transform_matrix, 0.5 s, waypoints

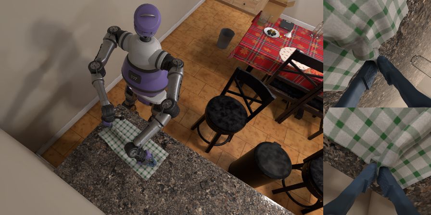R 548 79 56, -2 -11 -99, 92 38 -6, 2. L 596 473 52, -24 62 -75, -77 36 54, 3. Camera 927 593 1249, -50 -21 -84, -54 84 11
right matrix: -0.384 0.923 -0.023 0.548 0.919 0.379 -0.109 0.079 -0.092 -0.063 -0.994 0.056; gripper: 0.002
left matrix: -0.599 -0.765 -0.235 0.596 -0.698 0.356 0.621 0.473 -0.391 0.537 -0.748 0.052; gripper: 0.003

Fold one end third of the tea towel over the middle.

right matrix: -0.070 0.997 -0.036 0.506 0.994 0.067 -0.083 0.083 -0.080 -0.042 -0.996 0.069; gripper: 0.005
left matrix: -0.297 -0.916 -0.270 0.552 -0.877 0.150 0.456 0.479 -0.377 0.373 -0.848 0.066; gripper: 0.005
